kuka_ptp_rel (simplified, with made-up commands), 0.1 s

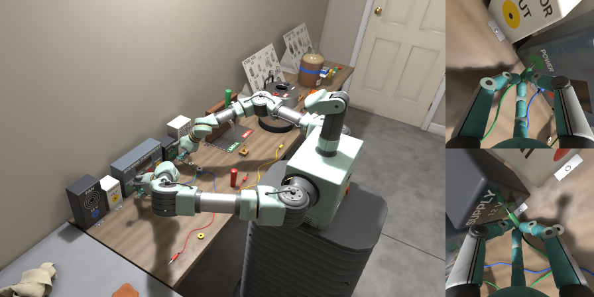R joints 90 19 -109 73 -124 57 34, 699 -78 58, 49 15 -86, -82 -25 -51, 8, tips 0 -21 147, 8 3 145, -7 -2 143. L joints 91 33 -115 90 -151 56 66, 690 198 56, 67 -2 -74, 74 -3 67, 9, tips 0 20 146, 9 -2 144, -9 -2 144. Torso joints 283. Base. Camera -147 964 1105, 40 -70 -59, -85 -53 5

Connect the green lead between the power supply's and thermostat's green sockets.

R: PTP_REL {A1 0.00, A2 0.08, A3 -0.04, A4 0.30, A5 -0.22, A6 0.03, A7 0.28}
R: GRIP(24.0)
R: SET_index({index_x 12.4, index_y 7.4, index_z 3.9})
R: SET_middle({middle_x -15.3, middle_y 8.1, middle_z 6.3})
L: GRIP(0.0)
